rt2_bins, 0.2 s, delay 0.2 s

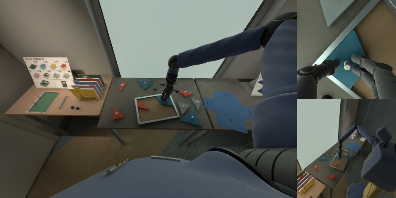R 666 -234 46, 0 1 -100, -71 71 1, 28, tips 0 -27 177, 15 21 178, -15 25 178. Base. Camera 131 -14 766, 60 -6 -80, -11 -99 0

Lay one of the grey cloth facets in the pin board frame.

0 118 114 141 128 128 123 218 128 126 129 128 127 128 128 127 129 128 128 128
